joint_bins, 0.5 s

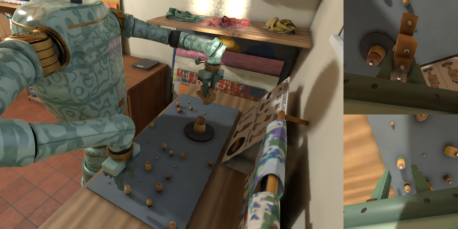R joints 96 75 -126 132 -135 78 -122, 287 -320 89, 0 0 -100, 30 96 0, 41. L joints 74 29 -73 84 114 -119 40, 510 163 170, -1 0 -100, 79 61 -1, 28. Torso joints 461. Base. Camera 483 -671 617, -14 81 -58, 98 19 4

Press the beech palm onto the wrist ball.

129 128 128 128 128 129 128 95 141 112 116 123 136 130 214 0 127 128 128 128
